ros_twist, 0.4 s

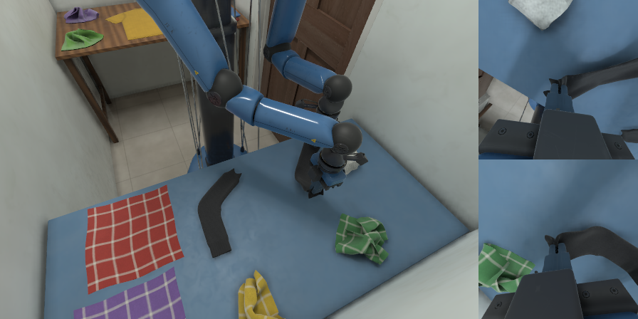R 483 135 827, 0 0 -100, -100 2 0, 3. L 318 234 827, -1 0 -100, 51 -86 -1, 3. Base. Camera 736 -228 1444, -56 23 -79, 36 93 2

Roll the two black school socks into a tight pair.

right_twist: {linear: {x: 0.006, y: -0.152, z: 0.043}, angular: {x: 0.00, y: 0.00, z: 0.00}}
right_gripper: {position: 0.000}
left_twist: {linear: {x: 0.010, y: -0.149, z: 0.044}, angular: {x: 0.00, y: 0.00, z: 0.00}}
left_gripper: {position: 0.000}
cmd_vel: {linear: {x: 0.000, y: 0.000}, angular: {z: 0.000}}
